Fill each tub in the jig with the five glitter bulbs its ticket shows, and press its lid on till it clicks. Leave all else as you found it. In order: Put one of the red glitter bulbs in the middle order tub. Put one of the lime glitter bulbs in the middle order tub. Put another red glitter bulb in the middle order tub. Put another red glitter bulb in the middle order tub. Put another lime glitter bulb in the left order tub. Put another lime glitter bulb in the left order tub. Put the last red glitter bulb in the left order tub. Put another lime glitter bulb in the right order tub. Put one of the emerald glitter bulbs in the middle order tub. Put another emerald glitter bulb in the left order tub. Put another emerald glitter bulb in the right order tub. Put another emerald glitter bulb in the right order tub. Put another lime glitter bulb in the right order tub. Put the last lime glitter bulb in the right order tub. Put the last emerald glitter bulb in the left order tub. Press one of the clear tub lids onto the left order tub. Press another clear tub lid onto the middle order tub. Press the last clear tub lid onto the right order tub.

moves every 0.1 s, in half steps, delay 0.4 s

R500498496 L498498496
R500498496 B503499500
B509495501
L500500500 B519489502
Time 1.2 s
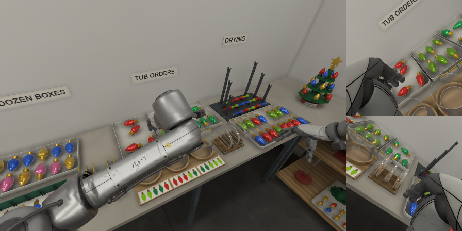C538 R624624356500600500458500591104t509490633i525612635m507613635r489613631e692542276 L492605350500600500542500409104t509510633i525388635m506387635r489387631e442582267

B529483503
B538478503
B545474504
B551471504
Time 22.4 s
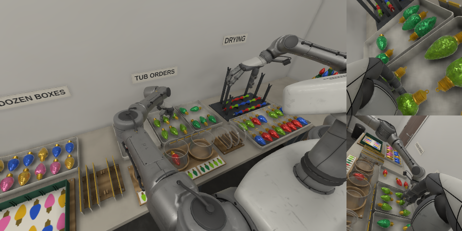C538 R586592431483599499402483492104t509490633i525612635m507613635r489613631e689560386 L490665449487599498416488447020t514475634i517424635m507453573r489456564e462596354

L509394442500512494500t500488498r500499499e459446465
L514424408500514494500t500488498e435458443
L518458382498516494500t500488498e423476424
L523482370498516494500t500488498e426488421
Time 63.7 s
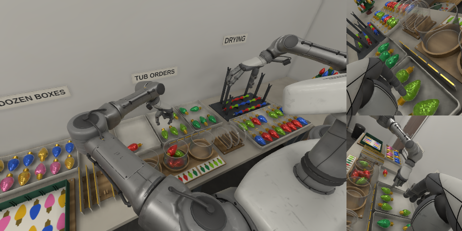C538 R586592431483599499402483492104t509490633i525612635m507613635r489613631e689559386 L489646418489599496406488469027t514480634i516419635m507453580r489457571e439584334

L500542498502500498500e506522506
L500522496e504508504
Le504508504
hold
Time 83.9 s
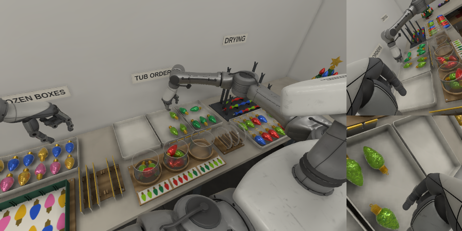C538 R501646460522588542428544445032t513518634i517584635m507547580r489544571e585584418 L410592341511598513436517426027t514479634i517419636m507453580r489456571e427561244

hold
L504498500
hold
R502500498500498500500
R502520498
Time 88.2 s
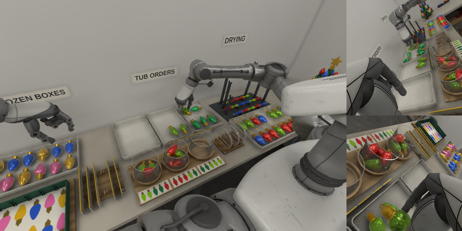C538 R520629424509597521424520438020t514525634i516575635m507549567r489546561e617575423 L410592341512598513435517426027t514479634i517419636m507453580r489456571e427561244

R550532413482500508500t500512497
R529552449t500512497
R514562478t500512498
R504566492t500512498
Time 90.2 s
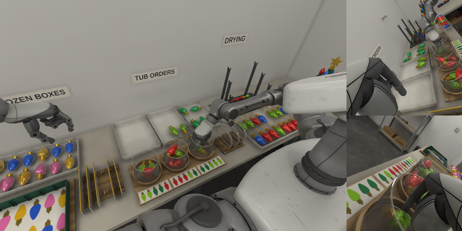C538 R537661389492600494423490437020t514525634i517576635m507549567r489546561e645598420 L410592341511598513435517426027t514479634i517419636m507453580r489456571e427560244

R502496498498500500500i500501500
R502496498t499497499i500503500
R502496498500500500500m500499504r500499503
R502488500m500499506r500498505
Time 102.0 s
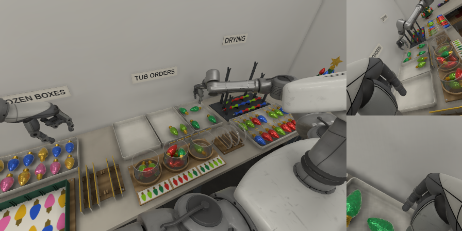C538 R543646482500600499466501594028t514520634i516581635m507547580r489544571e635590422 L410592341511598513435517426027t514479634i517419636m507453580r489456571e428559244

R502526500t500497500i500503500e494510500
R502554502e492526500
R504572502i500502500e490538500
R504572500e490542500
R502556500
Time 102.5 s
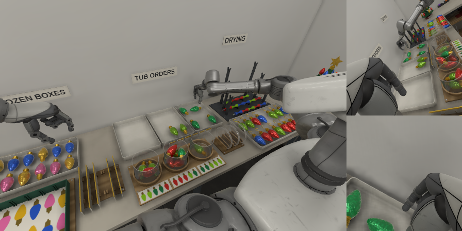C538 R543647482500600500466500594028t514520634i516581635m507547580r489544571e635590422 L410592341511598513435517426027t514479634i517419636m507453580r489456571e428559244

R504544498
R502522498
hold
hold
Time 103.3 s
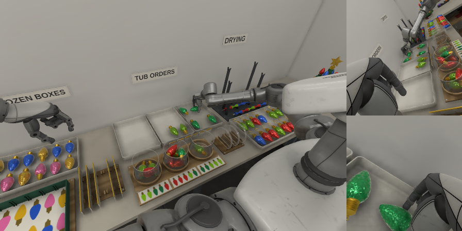C538 R543665483500600500466500594032t513517634i516584635m507547580r489544571e633600422 L410592341511598513435517426027t514479634i517419636m507453580r489456571e428560244

Rt501504500i500495500
Rt500500499i500499500
Rt500504499i501494499m500500499r500500499
Rt500510498i501490498m500500497r500500497
Rt501513497i502487497m500500496
Rt501513497r500500497
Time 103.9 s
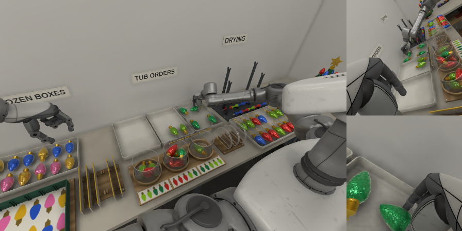C538 R543665483500600500466500594022t514524635i516578636m507547580r489544571e633600422 L410592341511598513435517426027t514479634i517419636m507453580r489456571e428560244

Rt501514497i501488497m500500497r500500497
Rt501513498m500500497r500500497
Rt501513498i501488498m500500497r500500497
Rt501513498m500500497r500500497
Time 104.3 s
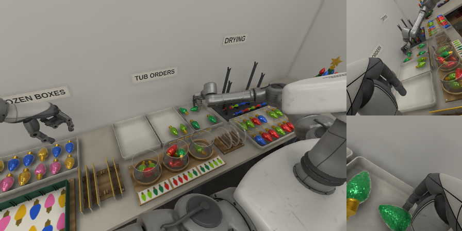C538 R543665483500600500466500594021t514524634i517577635m507547577r489544569e633600422 L410592341511598513435517426027t514479634i517419636m507453580r489456571e428560244

R502482498t501514497m500500497r500501497
R502454498500498500500t501513497m500500497r500501497
R502420498500486500500t501513497m500500497
R502394498500468500500t501513497m500501497r500501498
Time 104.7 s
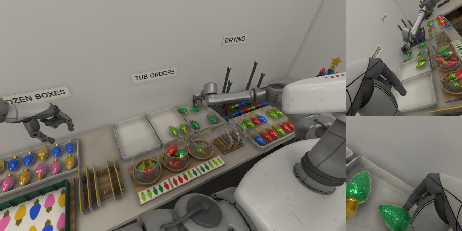C538 R543665483500600500466500594021t514524634i516576635m507547574r489544565e633600422 L410592341511598513435517426027t514479634i517419636m507453580r489456571e428560244

R498382492500452500500t501513497e522428496
R490388478500440500500t501513497m500501499r500501499e516428496
R479408458500436500500t501513497i501487497m500501499r499501499e514442494
R467434437500434502500t501513497
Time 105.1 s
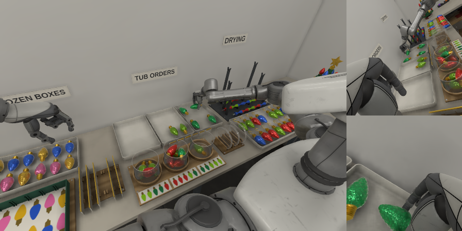C538 R543657482500600500463500593021t514525634i517577635m507547570r489545562e635595422 L410592341511598513435517426027t514479634i517419636m507453580r489456571e428560244

R456460417498434502500t501513497
R448482401498434500500t501513497
R442492391498434500500t501513497
R440500387498434500500t501513497
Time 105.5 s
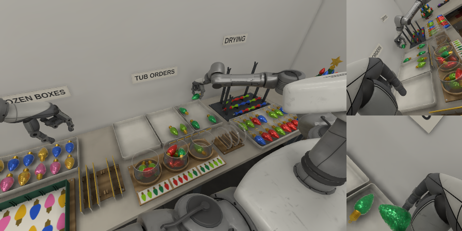C538 R541635478501600501431500572021t514525634i517577635m507548568r489546561e639581421 L410592341511598513435517426027t514479634i517419636m507453580r489456571e428559244

R438500385498434500500t501513498e452506509
R438500385498434500500t501513498e444506509
R438500385498434500500t501513498e436512509
R440500387498434500500t501514497e424516509
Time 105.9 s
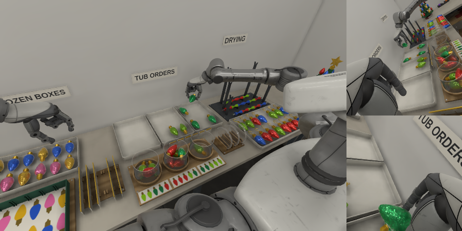C538 R530630460500600501406500533022t514524634i516576635m507549567r488546560e638579421 L410592341511598513435517426027t514479634i517419636m507453580r489456571e427559244

R440500385498432500500t501514497e414518506
R440500385498434500500t501514497e408520502
R438500385498434500500t501513497e400516496
R438500387498434498500t501513497
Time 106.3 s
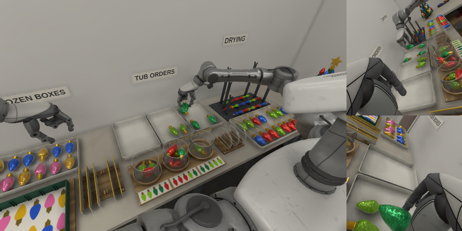C538 R517630437500600501401500487022t514524634i516576635m507549567r488546560e628580423 L410592341511598513435517426027t514479634i517419636m507453580r489456571e428559244

R438496387498434500500t501513497
R440498387498434500500t501513497
R442498389500436500500t501513497
R442498387500436500500t501513497e371506455
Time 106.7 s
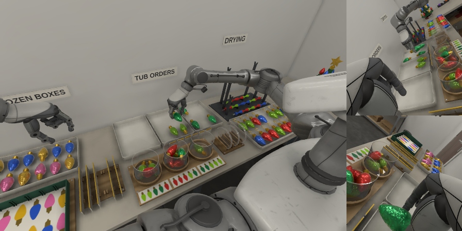C538 R505630414500600501418500443022t514524634i516576635m507549567r488546560e611582423 L410592341511598513435517426027t514479634i517419636m507453580r489456571e428560244

R440498387500436500500t501513497e373502442
R440498387500434500500t501513498e365502429
R442502391500436500500t501513498e370504417
R444506395500440500500t501513498e376504408
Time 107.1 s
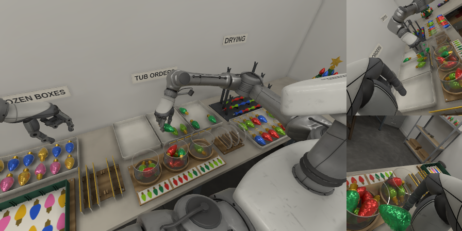C538 R491630391500600500452500412022t514524634i516576635m507549567r488546560e587586419 L410592341511599513435517426027t514479634i517419636m507453580r489456571e428560244

R458526415500452500500t501514497e404512418
R475544448500470502500t501514497e443522445
R490554480508486504500t501514497
R500554500522496506500t501513497
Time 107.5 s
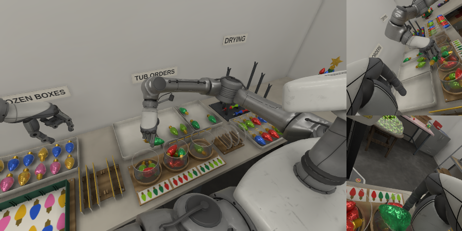C538 R478630368500600500497500400022t514524634i516576635m507549567r488546560e561585405 L410592341511598513435517426027t514479634i517419636m507453580r489456571e428559244

R502546506534500509500t501513497
R500534508540500509500t501513497
R500524506534500509500t501514497
R502514504522500506500t501514497
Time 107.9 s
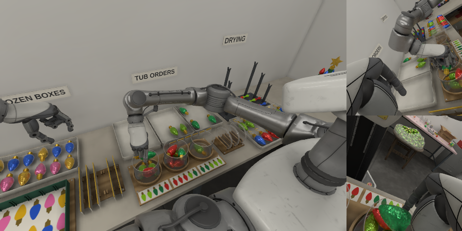C538 R472638356500600502522502402022t514524634i516576635m507549567r488546560e548589394 L410592341511598513435517426027t514479634i517419636m507453580r489456571e428559244

R502510504514500504500t501513497
R502508502512500504500t501513497
R502506500508500502500t501513497e494492494 Le498502508
Rt501513497
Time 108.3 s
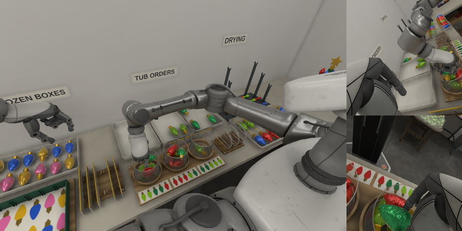C538 R471646358495597526522526406022t514524634i516576635m507549567r488546560e547588393 L410592341511598513435517426027t514479634i517419636m507453580r489456571e428559244

Rt501513497
Rt500513498
Rt500513498
Rt500507499i501494499
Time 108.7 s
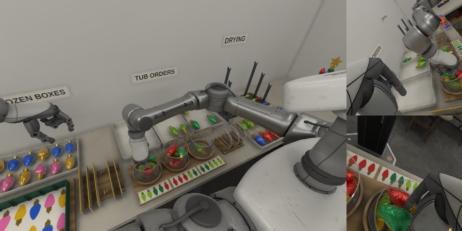C538 R471648359492594534521535409022t514524634i516576635m507549567r488546560e547586393 L410592341511598513435517426027t514479634i517419636m507453580r489456571e428559244

R502496498t500500499i500501500
hold
R504494500t500499500
Ri500501500
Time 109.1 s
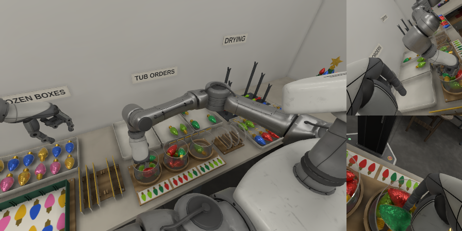C538 R471648359493594534521535409022t514524634i516576635m507549567r488546560e547586393 L410592341511598513435517426027t514479634i517419636m507453580r489456571e428559244

R504494500t500499500
Rt500498500i500502500
R502496498
R502486498m500499505r500498504
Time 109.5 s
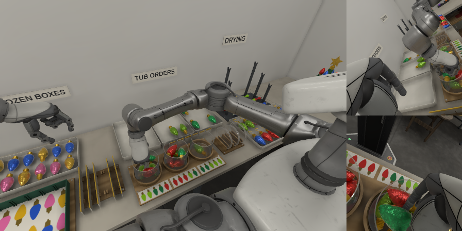C538 R471648359493594534521535409024t514523634i516578635m507549567r488546560e547585393 L410592341511598513435517426027t514479634i517419636m507453580r489456571e428559244

R504464496496500500500i500501500m500499506r501497507
R506444496482500496500m500499506r501498508
R506430492462502491500m500500507r501499506
R516432514452506493500m500500506r500500504
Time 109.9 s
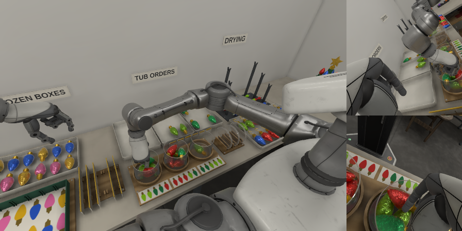C538 R471647359493594534521535409027t514521634i516580635m507549567r488546560e547585393 L410592341511598513435517426027t514479634i517419636m507453580r489456571e428559244

R533446555456516499500m500500505r500500503e545516549
R548468595470526505500m500500503e579516570 Le494510508
R558488617484532510500e596518578
R560500623494532510500e601520570
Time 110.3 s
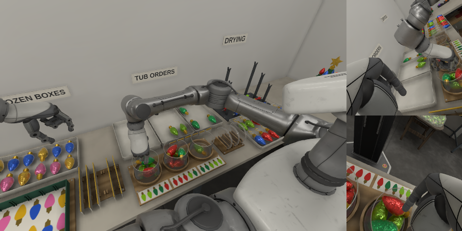C538 R471638358495597522521522405027t514520634i516581635m507547574r489544568e548583394 L410592341511598513435517426027t514479634i517419636m507453580r489456571e428559244

R560502627500534512500e603516560
R558504627500534512500e599516550 Le498500506
R558504627500534512500e593518540
R558504627500534512500e587514532
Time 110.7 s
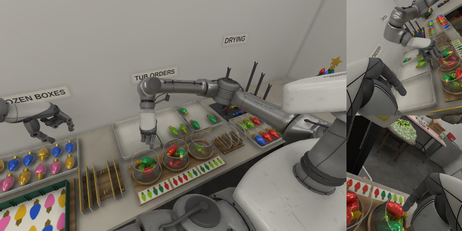C538 R479631373493600500506500400028t514520634i516581635m507547580r489544571e563587407 L410592342511599513435517426027t514479634i517419636m507453580r489456571e427560244

R560506625500532512500e588512526
R560506627500534512500
R558502627500534512500
R558504627500534512500
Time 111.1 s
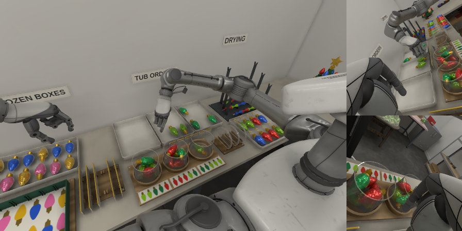C538 R490631400485599502482499402028t514520634i516581635m507547580r489544571e585590418 L410592341511598513435518426027t514479634i517419636m507453580r489456571e428559244

R558504625500534512500e552508507
R558506625500534512500e544504505
R558508625500534512500
R556520619502532512500
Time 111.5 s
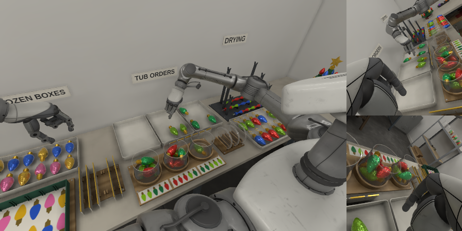C538 R502633426478597505459495409028t514520634i516581635m507547580r489544571e603593423 L410592341511598513435517426027t514479634i517419636m507453580r489456571e428560244

R552538613504532512500
R544552593504530510500
R533554567504524508500
R519542538504514504500
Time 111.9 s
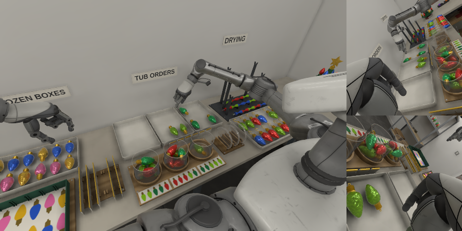C538 R513634453471595510439490421028t514520634i516581635m507547580r489544571e613594424 L410592341511598513435517426027t514479634i517419636m507453580r489456571e428559244

R508520514504506502500
hold
hold
R502498498
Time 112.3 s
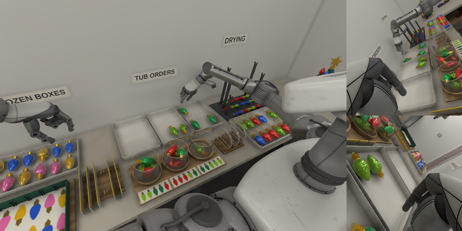C538 R522643473467593518425486435028t514520634i516581635m507547580r489544571e618601423 L410592341511598513435517426027t514479634i517419636m507453580r489456571e428559244

R504510500494500506500t499496500i500504500
R506530502486500518500t499493500i500508500
R506554502482500524500e484546490
R506572500484500522500e476548490
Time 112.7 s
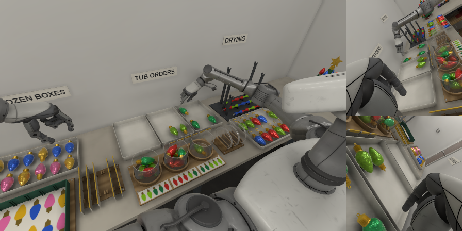C538 R522646475467592520424486437028t514520634i516581635m507547580r489544571e619602423 L410592341511598513435517426027t514479634i517419636m507453580r489456571e428559244

R504570500490500514500
R502558498494500508500
R502538498
R504516498
